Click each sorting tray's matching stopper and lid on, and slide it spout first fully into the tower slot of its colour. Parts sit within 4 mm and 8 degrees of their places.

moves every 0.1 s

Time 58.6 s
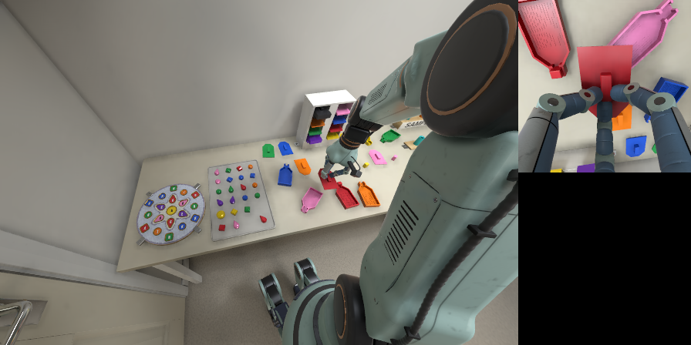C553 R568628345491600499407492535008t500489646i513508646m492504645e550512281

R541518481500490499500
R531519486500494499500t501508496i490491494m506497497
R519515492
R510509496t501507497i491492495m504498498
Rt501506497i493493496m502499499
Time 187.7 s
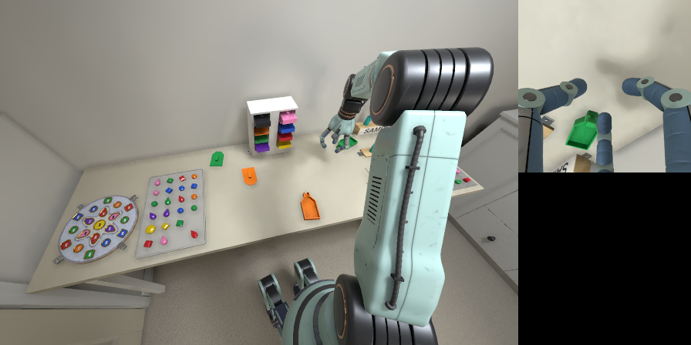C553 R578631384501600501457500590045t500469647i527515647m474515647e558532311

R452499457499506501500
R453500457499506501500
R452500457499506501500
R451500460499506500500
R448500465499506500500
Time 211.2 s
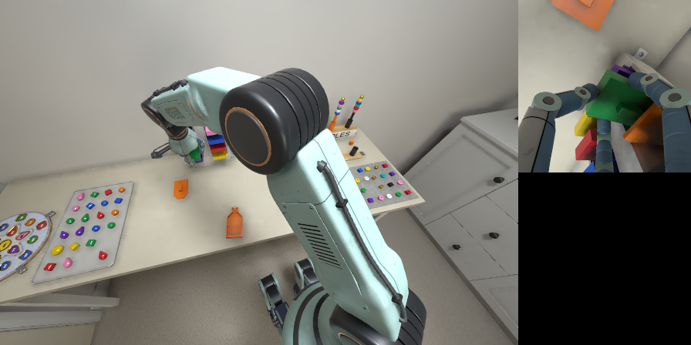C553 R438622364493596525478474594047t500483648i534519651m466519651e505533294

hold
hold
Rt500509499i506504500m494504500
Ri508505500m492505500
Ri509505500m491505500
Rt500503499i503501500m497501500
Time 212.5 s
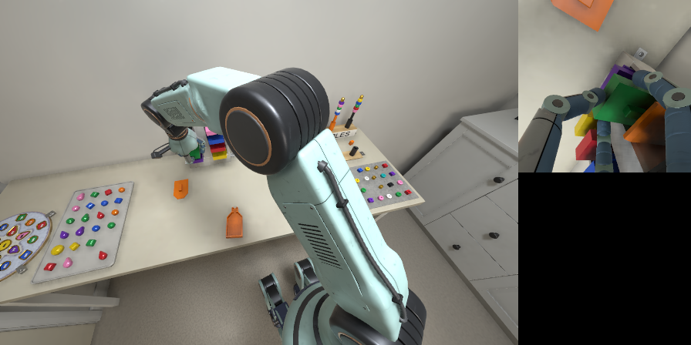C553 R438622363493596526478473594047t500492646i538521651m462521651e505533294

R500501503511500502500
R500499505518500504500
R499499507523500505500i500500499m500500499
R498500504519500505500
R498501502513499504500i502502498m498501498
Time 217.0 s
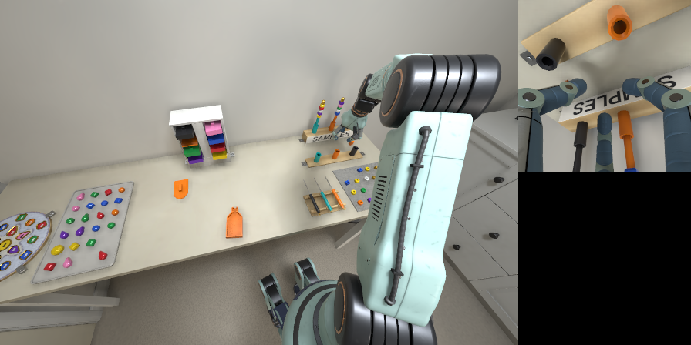C553 R598630402505597523424489564046t500469646i527516647m473515647e566536314

R546512520497495496500
R536517516498496497500
R522517510
R508515504
R502508501
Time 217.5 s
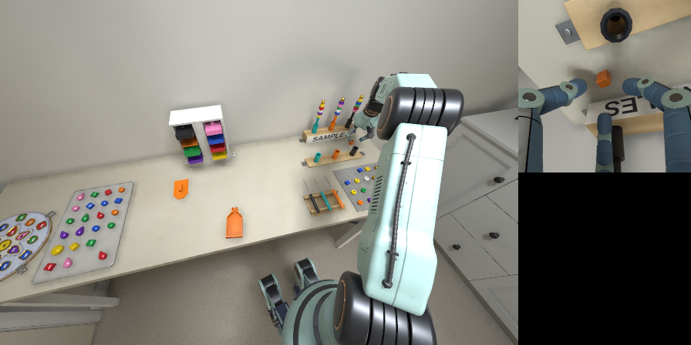C553 R615638409507598519420494560046t500469646i527516647m473515647e575551322

R500502500
hold
hold
R499504500t500506500i495497500m505497500
R499508501t500512500i489494500m511494500
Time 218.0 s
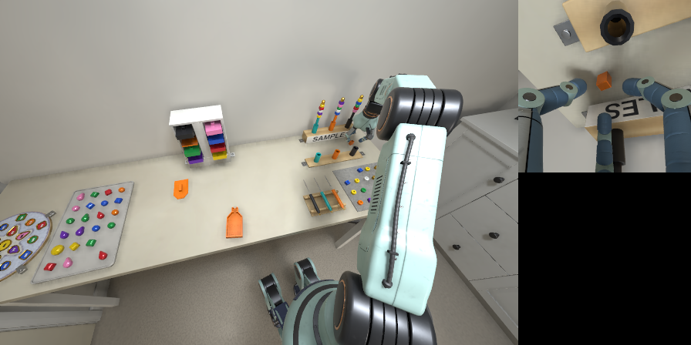C553 R615639409508598519420494560044t500470646i526515647m474515647e575551322

R499512501t500512500i489494500m511494500
R500514500t500511500i489494500m511494500
R500513500t500503499i495497498m505497498
R500509500t500504500i496497499m504498499
R500504500t500502499i496498498m504498498
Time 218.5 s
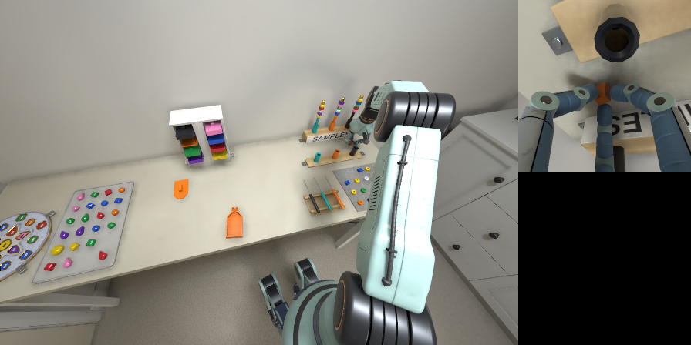C553 R615646409508598519420494560016t500483646i513508646m486508646e576554323

Rt500506498i493496497m507496497
Rt500508496i490494495m511493495
Rm509493495
Rt500506497i495497497m507494496
Rt500505498i497499499m505495497
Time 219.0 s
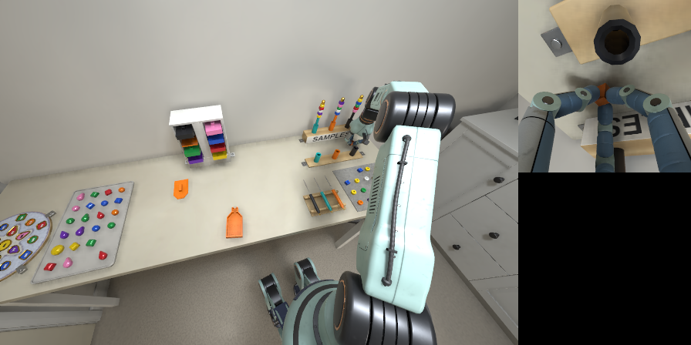C553 R615646409508598520420494560010t500485646i509505644m489507645e576554324

hold
hold
R500493500
R499485500
R496471498
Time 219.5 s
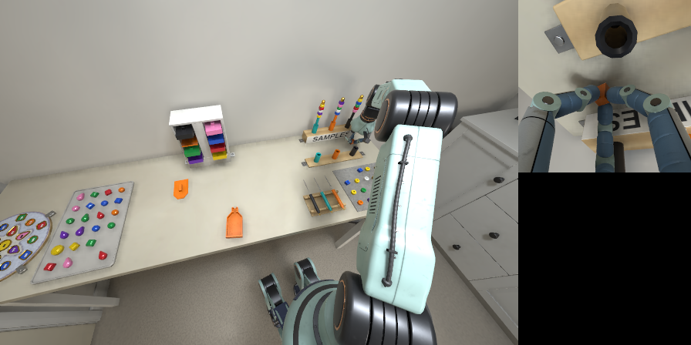C553 R615643409508598520420494560010t500485646i510506645m489507646e575552323

R491462494
R478465486499502500500
R465473478499503500500
R455485471499503500500i496498498m505494497
R448494466499504500500t500506497i495497497m506493496
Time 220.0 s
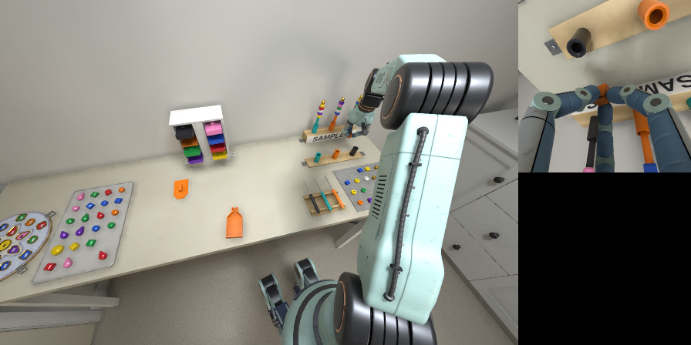C553 R600627400509598519422495563010t500485646i510506645m489507646e565536313

R446499464498504500500t500505498i496498498m505494497
R446500465498504500500t500506497i495497497m506493496
R446500465498504500500t500507497i494497497m507493496
R445500464498504500500m508493495
R446500465499504500500t500508496
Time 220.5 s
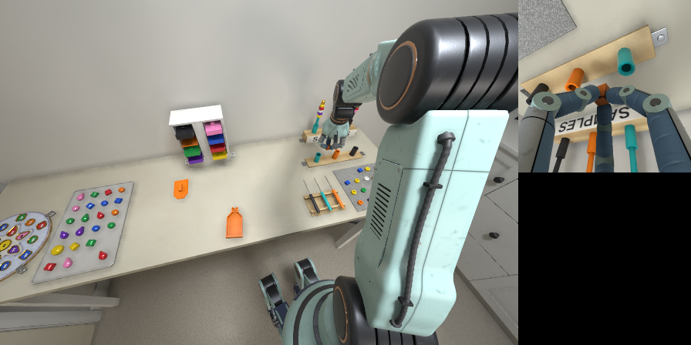C553 R571627381511598516428497569010t500485646i509505644m488507646e550521298

R446500466499504500500
R445500464498505500500
R445500464498505500500
R445500465498504500500
R446500466499504501500
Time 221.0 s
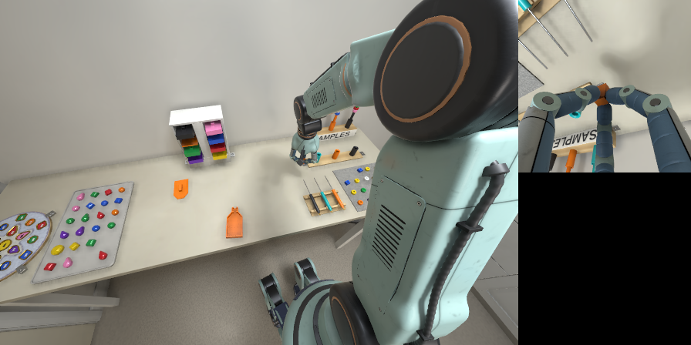C553 R541627362514598514434499575010t500485646i509505644m488507646e541514284

R446500465499504501500
R445500464498504500500
R445500465498504500500
R444500465499504500500
R444500464498504500500
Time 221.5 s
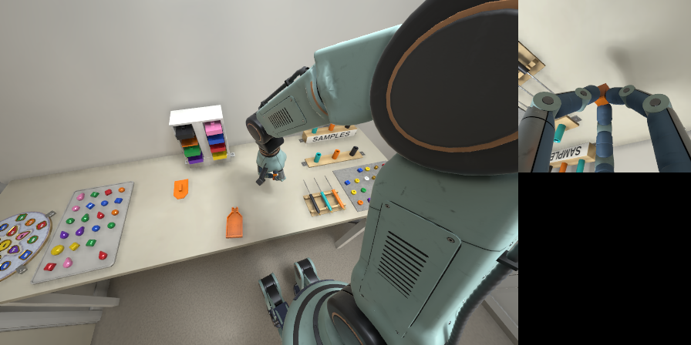C553 R512627343516598513440500580010t500485646i509505644m488507646e536512276

R445501465498504500500i495496497m508492495
R448505467499504500500
R450510468499504501500
R457518473
R465523479499501500500
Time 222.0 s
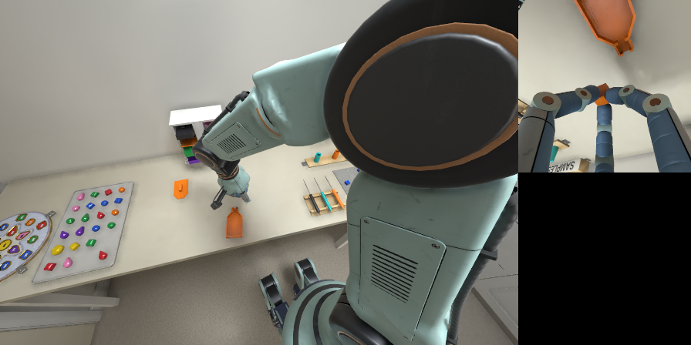C553 R485631326517598511445501583010t500485646i509505644m488506646e526514278

R476520485499501500500
R486514492
R494507497t500506497i497498498m506493495
R498503499t500505498i499499500m505494497
hold
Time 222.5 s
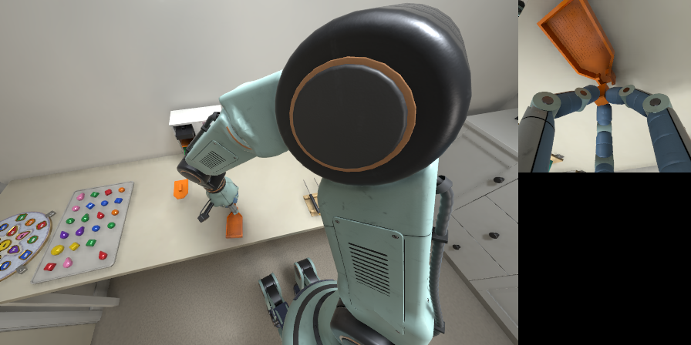C553 R478638321517598510446501584010t500485646i509505645m488506645e520517280

hold
R501503501501501501500i498499499
R501507502501502502500
R501511502501501502500
R500512501
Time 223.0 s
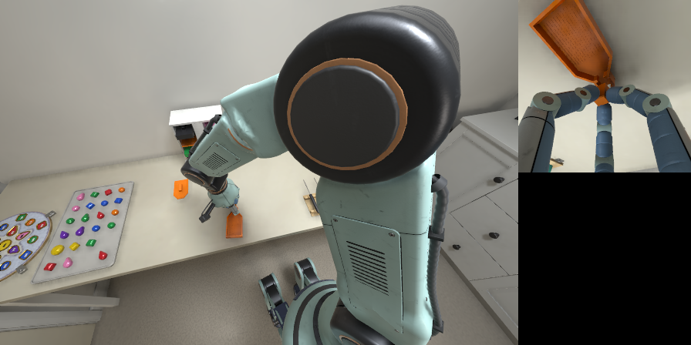C553 R478641322515598511447499585011t500485646i509505645m488506646e519518281

R500511501501500501500
R500508500
R500504500
hold
hold
Rt500505498i499499499m504495497
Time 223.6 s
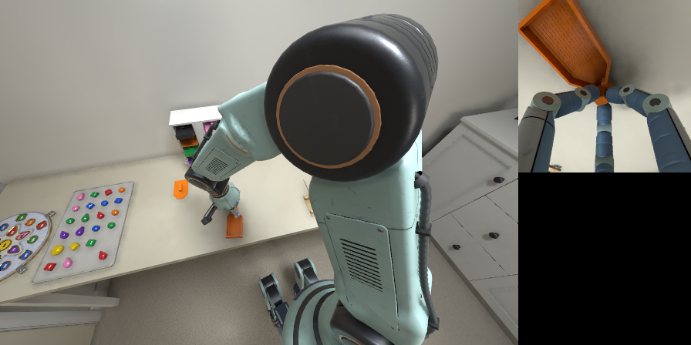C553 R478644322514598511447498585011t500485646i509505645m488506646e518519282

Rt500502499m501498499
Rt500499500i501501500m499501500
Rt500497500i503502500m497502500
R500496500t500496500i504502500m496502500
R501492500499500501500
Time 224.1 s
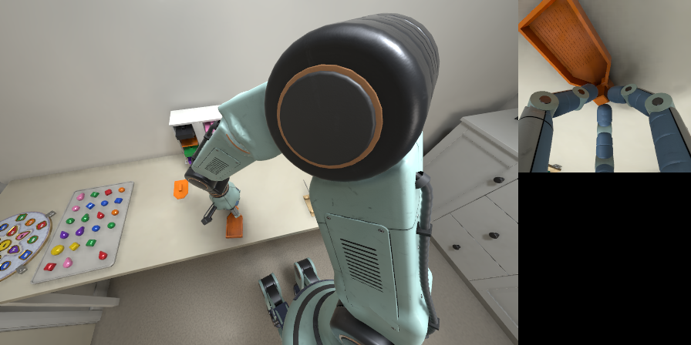C553 R478644322514598512447498585016t500482646i512507645m485508646e518519282

R502492500496500505500i504503501
R504494501492500509500t500499500i504503501m498501500
R504496501492500510500i504502501
R503498501494501508500
R501499501497500504500i502501501m499501501
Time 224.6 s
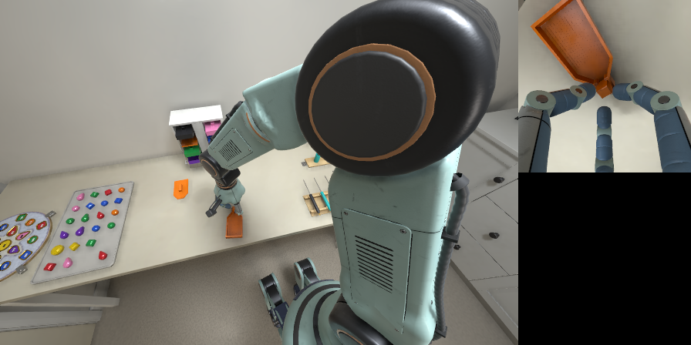C553 R479641322501600501447500585024t500480646i517510646m483510646e524516281

hold
R500500500500500500500
hold
Rt500504500i496498500m505497500
R501500500
Rt500504500i496497500m505497500
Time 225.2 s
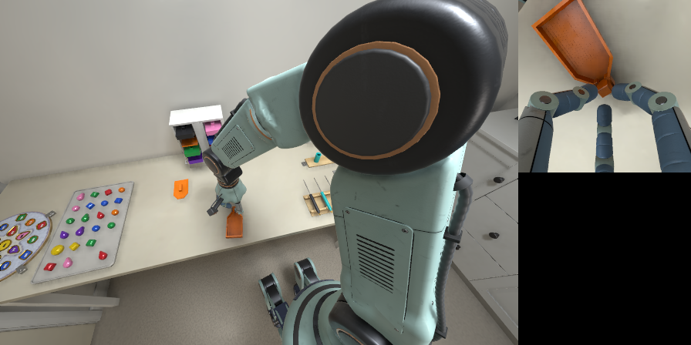C553 R479641322500600500447500585018t500483646i515509647m485508647e525516281

R501500499t500504501i496497500m505497500
Rt500504500i496497500m505497500
Rt500505500i495498500m505497500
Rt500506500i495498500m506497500
Rt500505500i495498500m506497500
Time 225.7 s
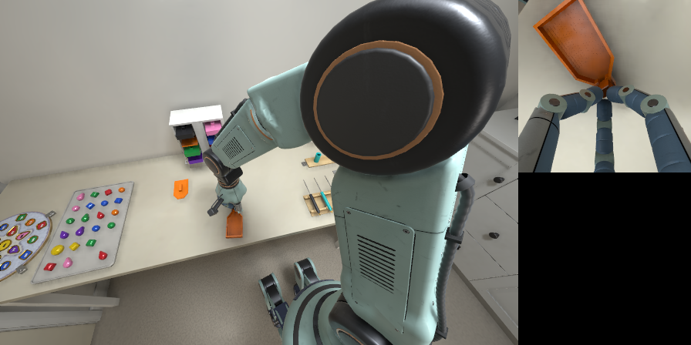C553 R479641322500600500447500585004t500490647i509505647m492504647e525516281

Rt500505500i495497500m505497499
R500503500t500505500i495497500
R500507500t500506497i492495496m509495495
R500510500t500505497i494496496m508496496
R501513500t500506497
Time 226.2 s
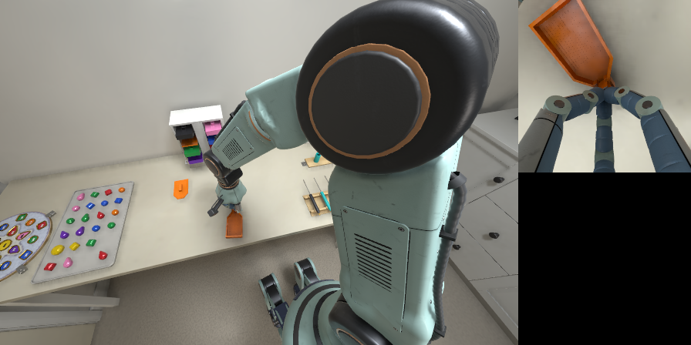C553 R479642322500600500447499585000t500492647i507503647m494502647e524517282

R501516500m507497497
R501518499t500508497i491496496m510495496
R501518499t500509496i491496496m510495496
Rt500510495i490495495m511494495
R501513499t500511494i489495494m512494494
R501508499t500512494i487494493m513493493
R501502499
